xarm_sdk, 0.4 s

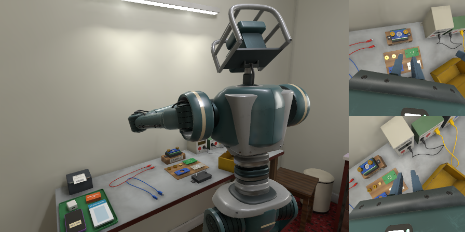R 546 -114 237, 48 -6 -88, -10 -99 1, 22. L 521 78 261, 50 -8 -86, -16 -99 0, 22. Base. Camera -570 482 629, 93 -30 -23, -31 -95 -4
right.set_servo_cartesian([545.7, -114.2, 237.5, 179.2, -28.8, -5.6])
right.set_gripper_position(171)
left.set_servo_cartesian([520.9, 77.7, 260.9, 179.9, -30.2, -9.0])
left.set_gripper_position(174)
base.move(0.0, 0.0, 0.0)

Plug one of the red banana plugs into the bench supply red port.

right.set_servo_cartesian([546.1, -114.4, 237.2, 179.2, -28.8, -5.6])
left.set_servo_cartesian([521.3, 77.6, 260.7, 179.9, -30.2, -9.0])
base.move(-15.2, 66.9, -3.6)
